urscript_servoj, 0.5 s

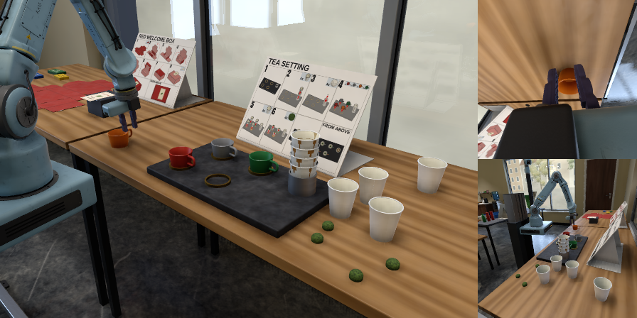R joints -25 35 -18 126 23 20 79, 474 69 71, 9 -3 -100, -98 18 -9, 24. Torso joints 528. Base. Camera -364 -899 505, 76 51 -41, 56 -83 -1
servoj([-0.4363, 0.6122, -0.3175, 2.2057, 0.4055, 0.3427, 1.3851])
rq_move(170)
set_torso([0.528])
set_base([0.000, 0.000, 0.0000])

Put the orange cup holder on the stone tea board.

servoj([-0.6431, 0.6498, -0.3011, 2.2066, 0.4707, 0.2568, 1.4986])
